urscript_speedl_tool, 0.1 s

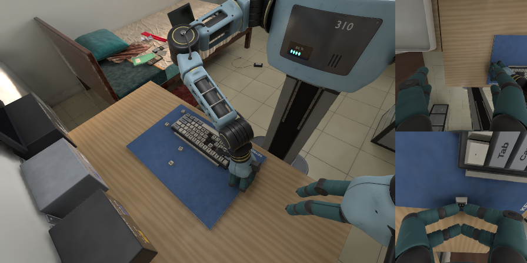R 110 586 240, 21 96 -16, 59 0 81, 5, tips 19 -10 110, 19 11 110, -19 6 108, -19 -6 108. L 183 310 45, 0 100 0, -73 0 68, 112, tips 19 66 131, 19 -66 131, -19 -66 131, -19 66 131. Base. Camera 606, -7 79 61, 100 9 0

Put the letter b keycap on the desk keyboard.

speedl(in_tool([0.028, 0.046, -0.081, -0.21, 0.00, -0.77]), a=5) # right
rq_move(255) # right
set_thumb([0.000, 0.000, 0.000]) # right
set_index([0.000, 0.000, 0.000]) # right
set_middle([0.000, 0.000, 0.000]) # right
set_ring([0.000, 0.000, 0.000]) # right
speedl(in_tool([0.000, 0.000, 0.000, 0.00, 0.00, 0.00]), a=5) # left
rq_move(0) # left
set_thumb([0.000, 0.000, 0.000]) # left
set_index([0.000, 0.000, 0.000]) # left
set_middle([0.000, 0.000, 0.000]) # left
set_ring([0.000, 0.000, 0.000]) # left
set_base([0.000, 0.000, 0.00])
